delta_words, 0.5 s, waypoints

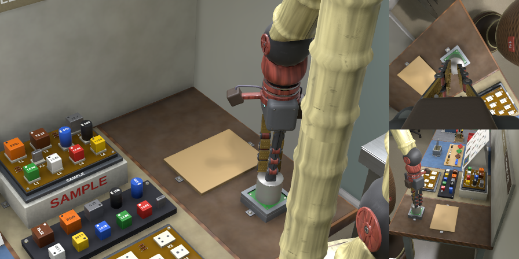R 171 811 939, 0 100 0, 5 0 -100, 16. Camera 1744, 2 61 79, 100 -3 0

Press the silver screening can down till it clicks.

R right 1 up 45 near 2 tipaway 0 open 40
